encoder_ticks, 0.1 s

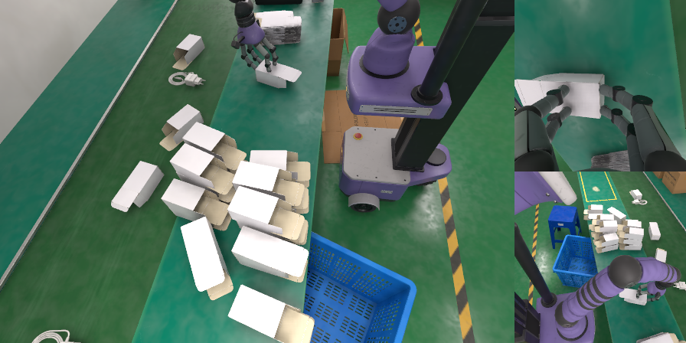R joints 6 29 16 105 -4 56 32, 491 64 804, -16 5 -99, 92 -35 -17, 43, tips 18 -53 146, 18 6 144, -18 6 146, -18 -54 145. Torso joints 390. Camera 252 905 1453, 20 -51 -84, -97 -19 -12
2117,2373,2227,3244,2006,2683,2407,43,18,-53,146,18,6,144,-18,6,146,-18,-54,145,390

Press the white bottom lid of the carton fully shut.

2195,2384,2331,3256,1941,2670,2466,27,18,-51,146,18,1,143,-18,2,144,-18,-49,146,390
